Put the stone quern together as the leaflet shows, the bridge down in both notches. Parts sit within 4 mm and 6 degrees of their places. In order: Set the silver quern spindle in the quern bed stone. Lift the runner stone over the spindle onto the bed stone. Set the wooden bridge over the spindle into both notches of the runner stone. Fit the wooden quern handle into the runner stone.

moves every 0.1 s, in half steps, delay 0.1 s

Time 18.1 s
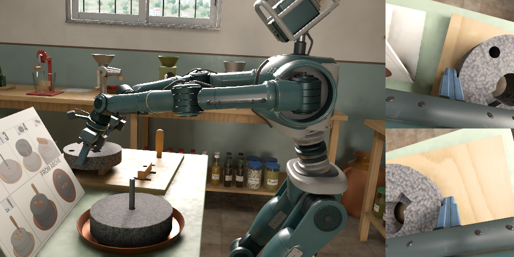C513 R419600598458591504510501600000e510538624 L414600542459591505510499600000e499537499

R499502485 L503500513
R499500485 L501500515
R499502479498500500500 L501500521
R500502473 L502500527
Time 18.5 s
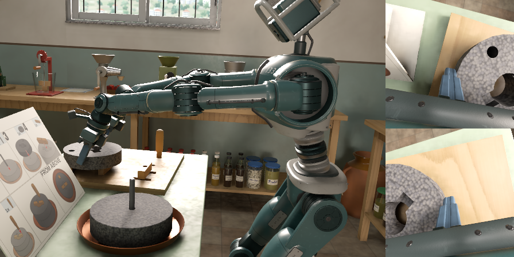C513 R419600597459591505511499599000e510538621 L414600543459591504509500600000e499538501

R499502467 L503500531
R499500461 L504500538
R498494456 L504492544
R497482452 L505482548
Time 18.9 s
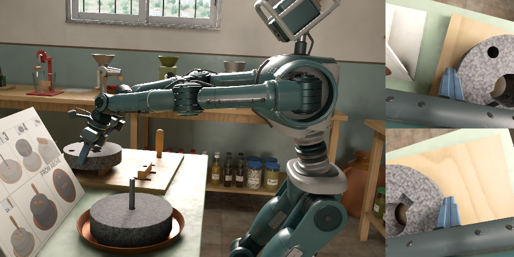C513 R419600597459591507512498599000e510538620 L414600543459591502508502600000e500538502

R497462450 L505462550
R502440447 L509438551
R508416446 L515412553
R515406444 L523402552
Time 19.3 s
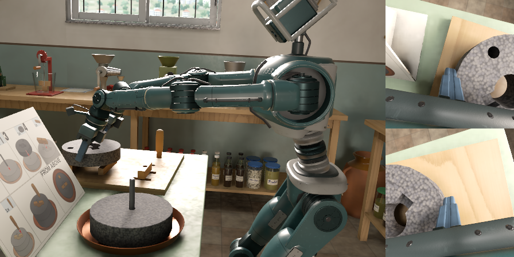C513 R418596597461592508513497599000e510536619 L413596543460592500508503600000e499536503

R523412444 L533410553
R532420442 L541420553
R544428442 L553426553
R554434443 L562432551
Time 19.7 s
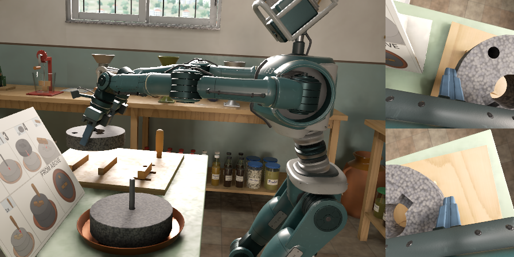C513 R423583597461592509513496599000e510528627 L418583542460592499507504600000e499527496

R560444442 L568442551
R564452443 L571450549
R566458443 L573454549
R566458445 L575456548
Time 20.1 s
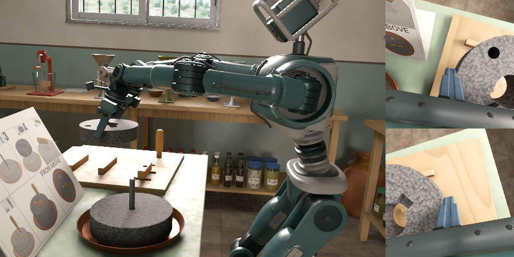C513 R435577596461592509513496599000e514522639 L430577542460592499507504600000e501522486

R568462446 L576460546
R568464446 L574464546
R567466448 L574466544
R567468450 L574468544511508505500
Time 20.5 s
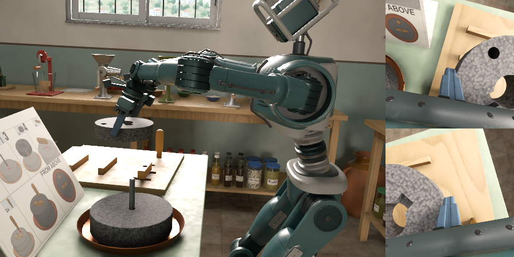C513 R448575596461591509514496599000e518519647 L443575541460592499507504600000e503518477

R569470450 L575468542
R566470452 L571468541
R564472453 L569470540
R555472455 L561472539
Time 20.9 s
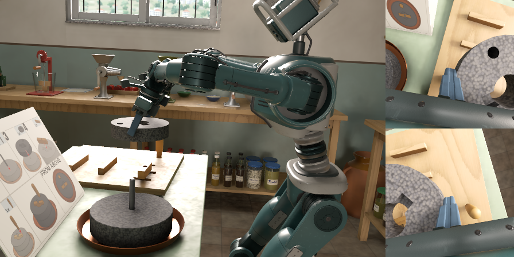C513 R462574595460591509514496599000e522517654 L457574541460592500508504600000e506517471

R543474456 L549472538
R528474457 L535472537
R516474458
L512474538
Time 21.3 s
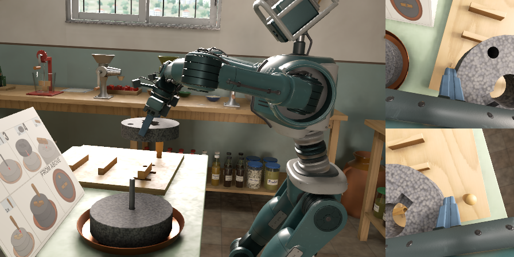C513 R470574595461591508513497599000e524517657 L465574541460592500509504600000e507516468

hold
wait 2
B500502500
B500505500
B499509501
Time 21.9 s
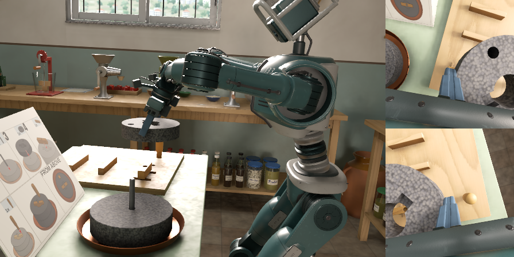C513 R470574595461592508513497599000e524516657 L465574540460592500509504600000e507516468

B499512502
B499516502
B499519501
B499522501
